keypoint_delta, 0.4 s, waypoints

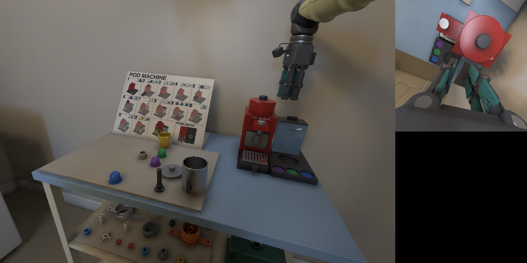R 316 88 611, 2 100 1, 9 -1 100, 29. Camera 341, 2 38 93, 100 -7 0

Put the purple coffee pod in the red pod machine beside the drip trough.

R408489469510500493485500505
